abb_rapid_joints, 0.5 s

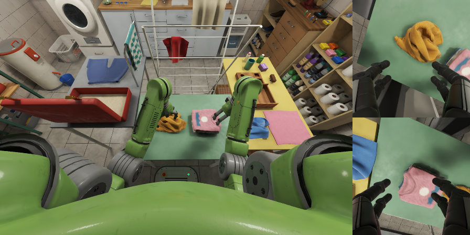R joints 13 -36 87 67 108 161 -17, 412 -278 998, -1 0 -100, -37 93 0, 89, tips 18 -52 147, 18 53 147, -18 53 147, -18 -53 147. L joints -23 -36 89 65 109 161 -110, 399 64 1007, 0 0 -100, 48 -88 0, 89, tips 18 51 147, 18 -54 147, -18 -54 147, -18 54 147. Torso joints 772. Base. Head 0 62. Camera 97 0 1600, 47 0 -88, 0 -100 0
T_ROB_R: MoveAbsJ [13.5,-36.5,86.8,66.7,108.4,160.9,-16.8], vmax, fine, tool0;
T_ROB_R: g_MoveTo 88.6;
T_ROB_R: Set_thumb [18.4,-51.5,146.9];
T_ROB_R: Set_index [18.4,53.1,146.9];
T_ROB_R: Set_middle [-18.4,53.1,146.9];
T_ROB_R: Set_ring [-18.4,-53.1,146.9];
T_ROB_L: MoveAbsJ [-22.9,-36.3,89.0,64.8,108.6,160.7,-109.7], vmax, fine, tool0;
T_ROB_L: g_MoveTo 88.8;
T_ROB_L: Set_thumb [18.4,51.3,146.6];
T_ROB_L: Set_index [18.4,-53.6,146.6];
T_ROB_L: Set_middle [-18.4,-53.6,146.6];
T_ROB_L: Set_ring [-18.4,53.6,146.6];
Set_torso [772.3];
Set_base [0.0,0.0,0.0];
Set_head [0.1,62.0];

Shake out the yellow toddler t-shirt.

T_ROB_R: MoveAbsJ [-0.3,-32.6,83.4,64.1,116.0,152.8,-10.3], vmax, fine, tool0;
T_ROB_R: g_MoveTo 63.5;
T_ROB_R: Set_thumb [18.4,-39.5,146.9];
T_ROB_R: Set_index [18.4,38.0,146.9];
T_ROB_R: Set_middle [-18.4,38.0,146.9];
T_ROB_R: Set_ring [-18.4,-38.1,146.9];
T_ROB_L: MoveAbsJ [-17.8,-35.3,82.6,69.8,109.2,160.1,-98.7], vmax, fine, tool0;
T_ROB_L: g_MoveTo 66.7;
T_ROB_L: Set_thumb [18.4,39.6,146.6];
T_ROB_L: Set_index [18.4,-42.0,146.6];
T_ROB_L: Set_middle [-18.4,-42.0,146.6];
T_ROB_L: Set_ring [-18.4,42.0,146.6];
Set_base [0.0,-0.1,0.0];
